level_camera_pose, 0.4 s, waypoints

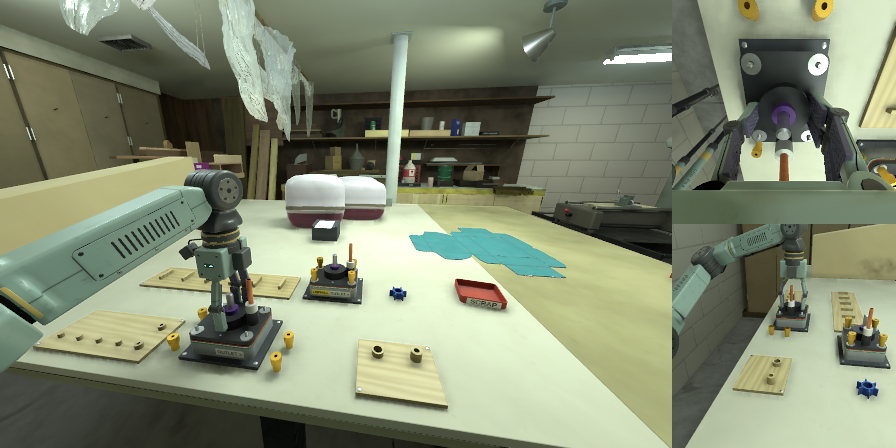R -212 297 390, 0 100 0, 14 0 99, 61. Base. Camera 371, 0 28 96, 100 0 0
R447574348500600500514500599061 B500500500

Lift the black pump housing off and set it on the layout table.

R447570348500600500514500599053
